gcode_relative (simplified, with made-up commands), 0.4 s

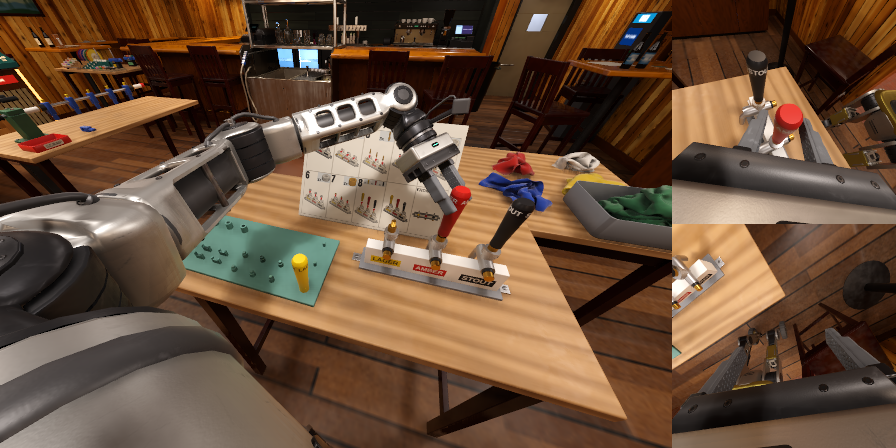R 377 -281 311, 0 0 -100, 0 -100 0, 110. L 505 54 212, -22 -77 -60, -96 27 0, 44. Base. Head 34 42. Camera 109 47 455, 61 42 -67, 57 -82 0

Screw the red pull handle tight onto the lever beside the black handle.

T2 G91 G1 X0.2 Y-1.3 Z2.4 A14.4 B-4.0 C5.8 S44.4
